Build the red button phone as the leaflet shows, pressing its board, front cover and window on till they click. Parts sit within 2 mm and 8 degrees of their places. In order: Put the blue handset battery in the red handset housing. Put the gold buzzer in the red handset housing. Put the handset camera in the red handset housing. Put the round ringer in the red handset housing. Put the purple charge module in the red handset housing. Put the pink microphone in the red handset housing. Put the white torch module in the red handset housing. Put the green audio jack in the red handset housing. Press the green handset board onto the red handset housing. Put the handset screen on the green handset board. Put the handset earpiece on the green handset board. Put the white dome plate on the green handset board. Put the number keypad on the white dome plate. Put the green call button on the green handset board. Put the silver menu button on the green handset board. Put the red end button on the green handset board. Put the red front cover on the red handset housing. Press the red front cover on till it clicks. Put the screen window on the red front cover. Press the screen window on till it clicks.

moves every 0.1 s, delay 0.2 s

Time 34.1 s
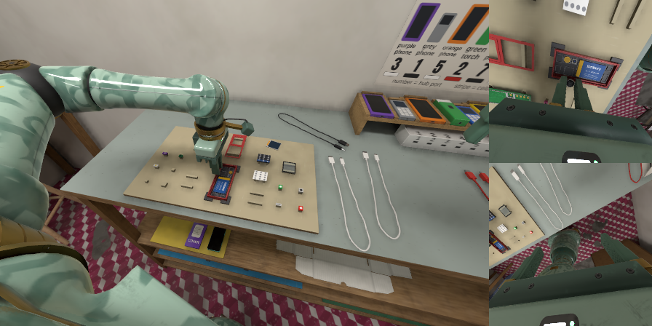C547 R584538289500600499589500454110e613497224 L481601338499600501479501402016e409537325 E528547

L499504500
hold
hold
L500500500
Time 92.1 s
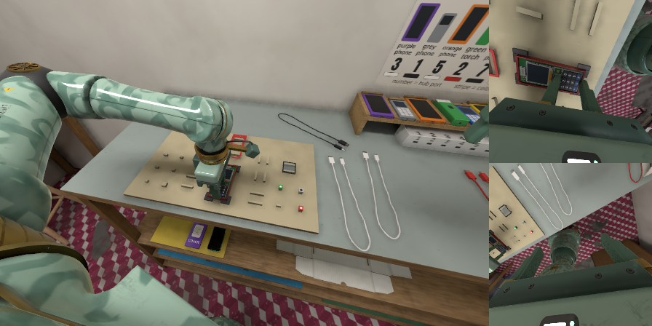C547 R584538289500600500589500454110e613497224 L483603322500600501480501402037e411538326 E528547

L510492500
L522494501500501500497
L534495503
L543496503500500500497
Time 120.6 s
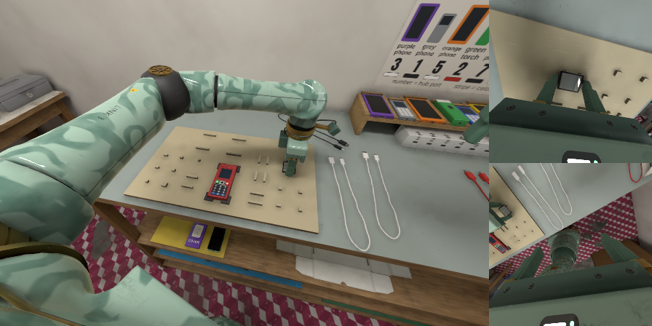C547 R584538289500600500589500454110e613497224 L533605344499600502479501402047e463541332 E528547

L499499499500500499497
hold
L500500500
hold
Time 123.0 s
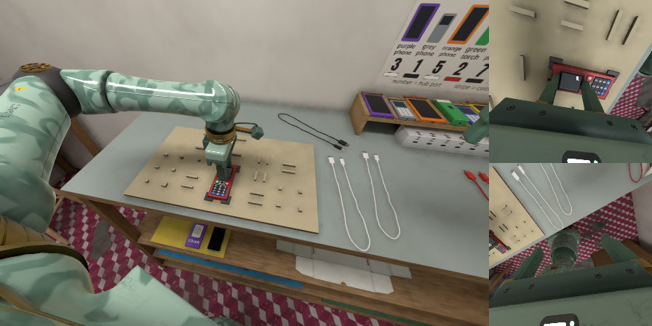C547 R584539289500600500589500454110e613497224 L486603337499600501479501402043e415539328 E528547

hold
L500499499500500500504
hold
L500500500
hold
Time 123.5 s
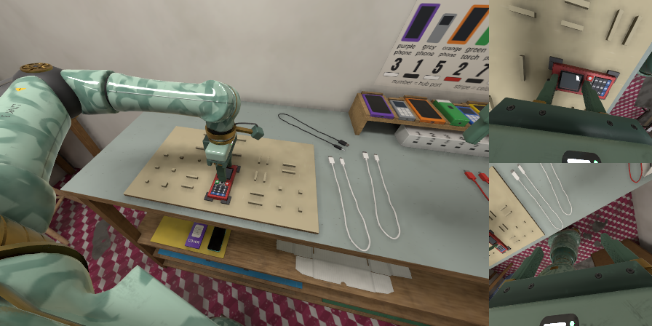C547 R584538289500600500589500454110e613497224 L486603337499600501479501402047e415539328 E528547

hold
hold
L500498499
L500497499500500500460
hold
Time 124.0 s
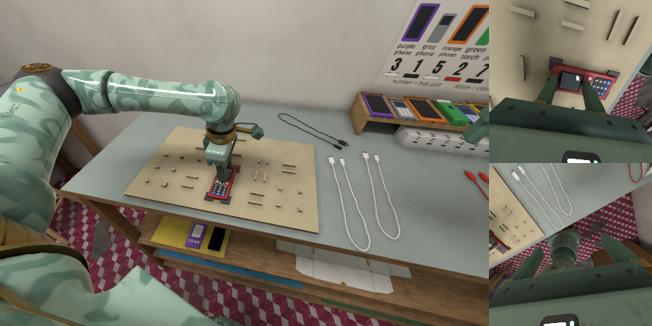C547 R584538289500600500589500454110e613497224 L486603337499600501479501402047e415539328 E528547

L499499500500500499500
hold
hold
L500501499
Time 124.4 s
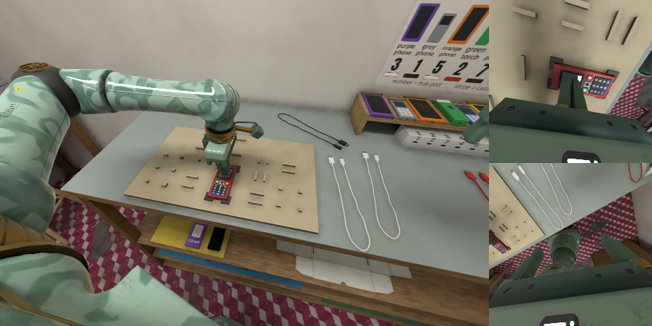C547 R584539289500600500589500454110e613497224 L486602337500600501479501402004e415539328 E528547

L500503499
L500504500
L500505500
L499508500
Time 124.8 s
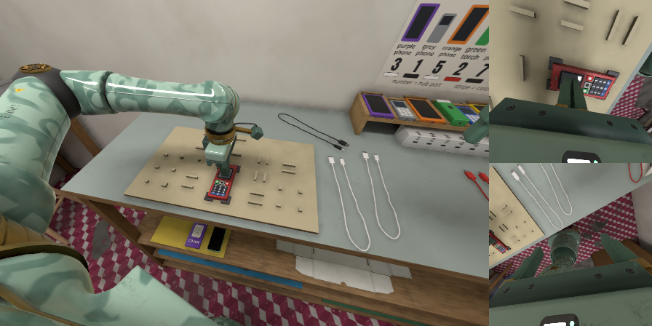C547 R584538289500600500589500454110e613497224 L486603337500600501479501402004e414539328 E528547

L499510500
hold
hold
hold
L499500500
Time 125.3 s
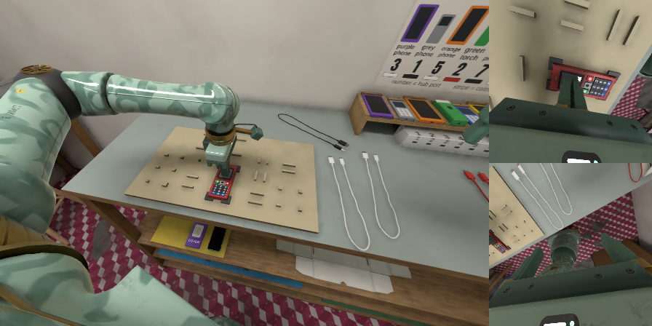C547 R584539289500600500589500454110e613497224 L486604338500600501479501402004e414540328 E528547

L499490500500500500540
L498478500500500500540
L495468499500500500540
L492459499500500500540
L491454500500500500540
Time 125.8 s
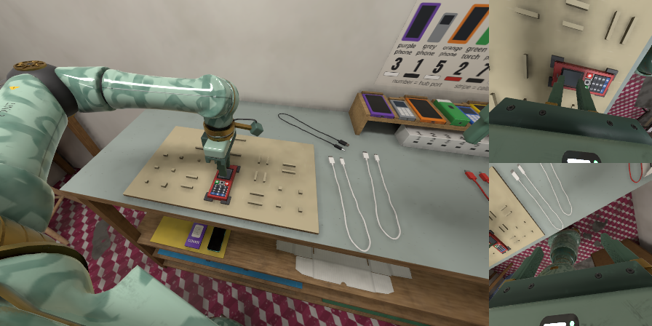C547 R584538289500600499589500454110e613497223 L486599337500600501479501402039e414537327 E528547

L490460500500500501533
L489471500
L489485500
L489495501
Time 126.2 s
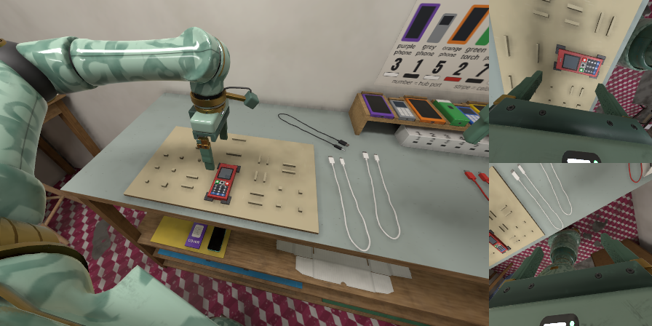C547 R584538289500600500589500454110e613497224 L482581337500600501479501402110e410529325 E528547

L489499501
L489500500
L489500500
L489500500
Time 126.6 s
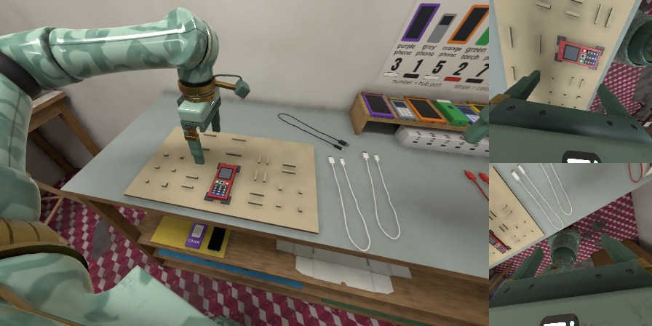C547 R584538289500600500589500454110e613497224 L477577337500600501479501402110e406528323 E528547

L489500500
L489500500
L489499500
L489499500
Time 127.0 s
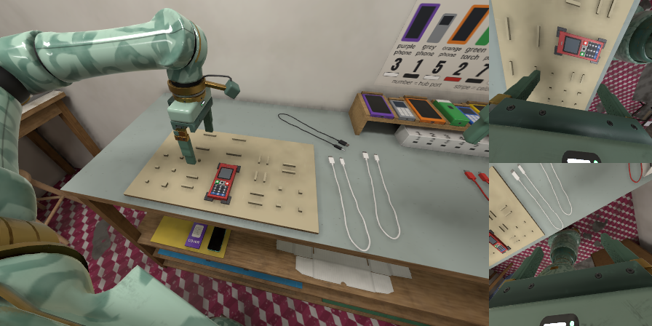C547 R584538289500600500589500454110e613497224 L472577338500600501479501402110e402529320 E528547

L490501500
L491502500
L493500500
L495498500
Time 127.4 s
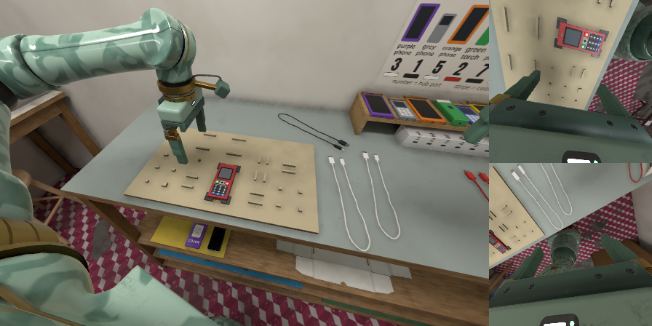C547 R584538289500600500589500454110e613497224 L467577338500600501479501402110e398530318 E528547

hold
hold
hold
hold
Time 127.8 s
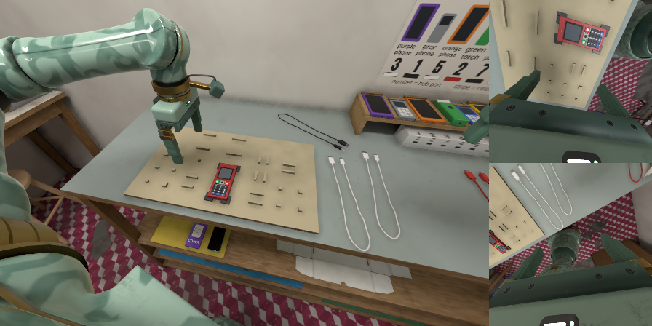C547 R584538289500600500589500454110e613497224 L465577338500600501479501402110e396531316 E528547

hold
hold
hold
hold
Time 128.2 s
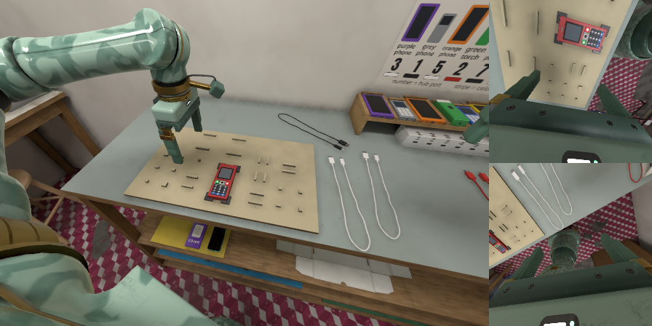C547 R584538289500600500589500454110e613497224 L465577338500600501479501402110e396530316 E528547

hold
hold
hold
hold
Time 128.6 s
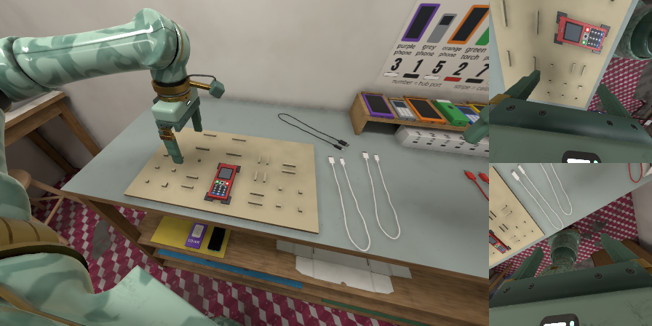C547 R584538289500600500589500454110e613497224 L465577338500600501479501402110e396530316 E528547

done
